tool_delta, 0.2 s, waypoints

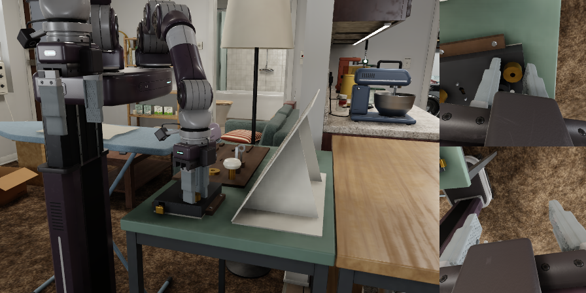R -233 104 565, 1 100 1, -20 1 -98, 94. L -51 302 737, 0 100 -1, -60 -1 -80, 33. Base. Camera 352, 0 25 97, 100 -1 0

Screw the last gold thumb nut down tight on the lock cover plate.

R499500500499499500500 L500500499499499402500 B501500499
